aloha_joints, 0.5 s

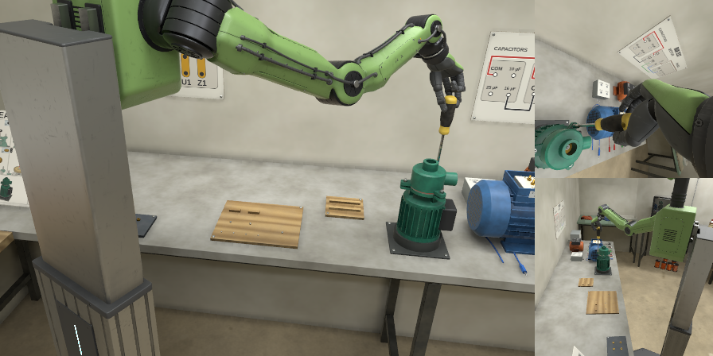R joints 57 23 55 -76 -17, 697 -445 385, -10 -37 -92, 99 -11 -6, 40, tips 15 19 124, 24 74 125, 6 74 125, -10 40 66. Torso joints 923. Base. Camera -530 -760 767, 72 52 -46, 60 -80 2
[0.996, 0.400, 0.952, -1.329, -0.294, 0.42, 0.015, 0.019, 0.124, 0.024, 0.074, 0.125, 0.006, 0.074, 0.125, -0.010, 0.040, 0.066, 0.923, 0.000, 0.000, 0.000]

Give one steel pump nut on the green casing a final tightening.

[0.890, 0.394, 1.109, -1.278, -0.557, 0.42, 0.014, 0.018, 0.124, 0.024, 0.074, 0.125, 0.006, 0.074, 0.125, -0.010, 0.040, 0.066, 0.924, 0.000, 0.000, 0.000]
